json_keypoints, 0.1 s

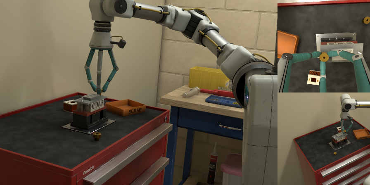R 555 -274 116, 0 0 -100, 69 72 0, 18, tips 0 -15 198, 14 9 199, -14 6 198. Base. Camera 154 866 392, 22 -95 -22, -97 -24 7
{"arm": {"points": [555.4, -274.1, 236.2, 542.1, -288.1, 116.2, 568.6, -260.5, 116.1], "thumb": [0.0, -15.1, 197.8], "index": [13.7, 9.0, 198.7], "middle": [-13.9, 5.6, 198.2]}, "base": [0.0, 0.0, 0.000]}

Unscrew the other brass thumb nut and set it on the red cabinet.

{"arm": {"points": [554.7, -272.5, 237.8, 554.2, -284.3, 117.8, 555.2, -260.9, 117.8], "thumb": [0.0, -4.0, 194.0], "index": [-0.5, -4.4, 191.9], "middle": [4.6, 1.4, 191.9]}, "base": [-0.1, -0.1, 0.000]}
